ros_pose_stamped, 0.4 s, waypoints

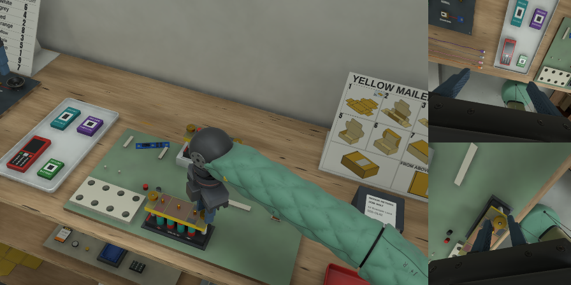R 678 -129 915, 0 0 -100, -69 -73 0, 30. L 748 477 1112, 0 0 -100, 0 -100 0, 110. Camera 122 -286 1689, 70 19 -69, 33 -94 7
right_pose: {position: {x: 0.6776, y: -0.1295, z: 0.9151}, orientation: {x: -0.929, y: 0.369, z: -0.001, w: 0.001}}
right_gripper: {position: 0.0304}
left_pose: {position: {x: 0.7480, y: 0.4769, z: 1.1123}, orientation: {x: 1.000, y: 0.000, z: -0.001, w: 0.001}}
left_gripper: {position: 0.1100}

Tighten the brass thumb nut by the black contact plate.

right_pose: {position: {x: 0.6775, y: -0.1298, z: 0.9145}, orientation: {x: -0.774, y: 0.634, z: 0.001, w: 0.004}}
right_gripper: {position: 0.0124}
left_pose: {position: {x: 0.7480, y: 0.4769, z: 1.1122}, orientation: {x: 1.000, y: 0.000, z: -0.001, w: 0.001}}
